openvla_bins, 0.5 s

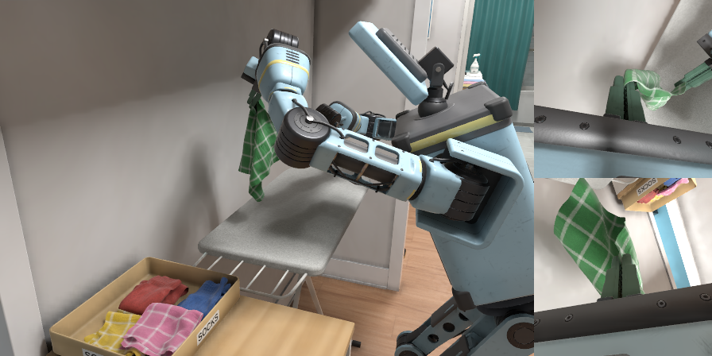R 39 -79 1308, -74 55 -39, 54 13 -83, 2. L -41 -220 1227, -36 50 79, 87 48 9, 2. Base. Camera 1466, -1 -95 -33

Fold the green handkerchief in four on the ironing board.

144 109 137 166 118 105 1 137 136 116 110 133 125 2 128 128 128
